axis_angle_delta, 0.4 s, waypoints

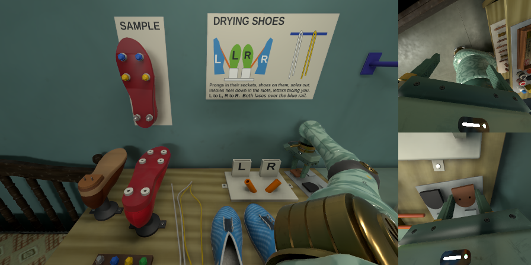R 127 -811 798, 0 1 -100, 73 -68 -1, 46. L 313 177 724, 0 0 -100, 0 -100 0, 110. Base. Head -55 25. Camera 181 -76 1268, 52 -74 -42, -82 -57 0

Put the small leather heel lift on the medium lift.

right position: 0.9 4.8 7.5; rotation: 0.86 -0.27 -0.44 0.1; gripper: 3.6
left position: 0.0 0.0 0.0
base: 0.0 0.0 0.0
